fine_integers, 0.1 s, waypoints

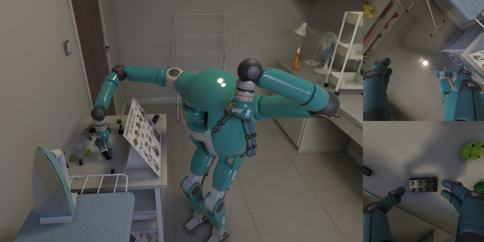R 490 -349 790, 0 0 -100, 0 -100 0, 73, tips 0 -46 145, 12 44 146, -12 44 146. L 359 379 1152, 22 0 -97, 0 -100 0, 126, tips 0 75 145, 12 -74 147, -12 -74 147. Base. Camera 939 771 1618, -59 -64 -49, -74 68 -1
48997,-34939,78978,-31389,-23,40,7333,0,-4602,14485,1152,4444,14632,-1152,4438,14643,35896,37905,115189,-31208,-17,-3512,12610,0,7515,14544,1152,-7407,14654,-1152,-7407,14654,0,0,0

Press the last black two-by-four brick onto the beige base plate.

48986,-34990,77454,-31380,231,12,7441,0,-4676,14484,1151,4514,14631,-1152,4505,14641,35893,37906,115196,-31230,3,-3426,12610,0,7515,14544,1151,-7407,14654,-1152,-7407,14654,15,12,6
